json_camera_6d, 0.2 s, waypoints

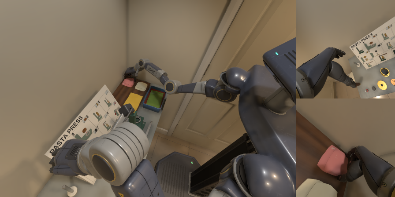R -156 -169 1195, -8 56 82, -94 -31 12, 49, tips 15 3 125, 15 90 125, 6 43 74, -10 40 66, -21 39 59. L -172 173 379, -13 66 74, 96 27 -8, 96, tips 15 12 123, 21 -106 124, 4 -106 125, -13 -107 122, -28 -104 102. Base. Camera 1603, 12 -66 -74
{"right": {"position": [-0.156, -0.169, 1.195], "rotation": [-0.323, 0.768, -0.553, -0.943, -0.312, 0.119], "gripper": 0.049, "thumb": [0.015, 0.003, 0.125], "index": [0.015, 0.090, 0.125], "middle": [0.006, 0.043, 0.074], "ring": [-0.010, 0.040, 0.066], "little": [-0.021, 0.039, 0.059]}, "left": {"position": [-0.172, 0.173, 0.379], "rotation": [0.257, -0.700, 0.666, 0.958, 0.274, -0.082], "gripper": 0.096, "thumb": [0.015, 0.012, 0.123], "index": [0.021, -0.106, 0.124], "middle": [0.004, -0.106, 0.125], "ring": [-0.013, -0.107, 0.122], "little": [-0.028, -0.104, 0.102]}, "base": [0.000, 0.000, 0.000]}

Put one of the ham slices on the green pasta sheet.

{"right": {"position": [-0.156, -0.169, 1.195], "rotation": [-0.323, 0.767, -0.554, -0.943, -0.311, 0.119], "gripper": 0.033, "thumb": [0.015, 0.015, 0.125], "index": [0.015, 0.078, 0.125], "middle": [0.006, 0.043, 0.074], "ring": [-0.010, 0.040, 0.066], "little": [-0.021, 0.039, 0.059]}, "left": {"position": [-0.172, 0.173, 0.379], "rotation": [0.257, -0.701, 0.665, 0.958, 0.274, -0.082], "gripper": 0.096, "thumb": [0.015, 0.012, 0.123], "index": [0.021, -0.106, 0.124], "middle": [0.004, -0.106, 0.125], "ring": [-0.013, -0.107, 0.122], "little": [-0.028, -0.104, 0.102]}, "base": [0.000, 0.000, 0.000]}
